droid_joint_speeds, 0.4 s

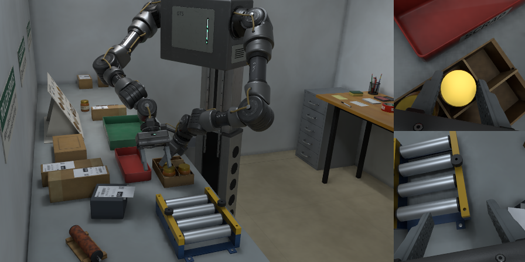R joints 58 -1 -91 74 -34 -31 -102, 525 171 975, 33 55 -77, 86 -51 0, 74. L joints 41 28 -98 107 -27 -39 -126, 311 21 872, 11 -51 -85, -98 -21 0, 46. Torso joints 946. Base. Camera 1436 1001 1570, -76 -55 -35, -60 80 4

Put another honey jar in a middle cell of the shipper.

[0.00, 0.00, 0.00, 0.01, 0.00, -0.01, 0.00, 0.33, -0.01, 0.01, 0.00, 0.00, 0.02, 0.01, -0.02, 0.48, 0.000, 0.000, 0.000, 0.000]
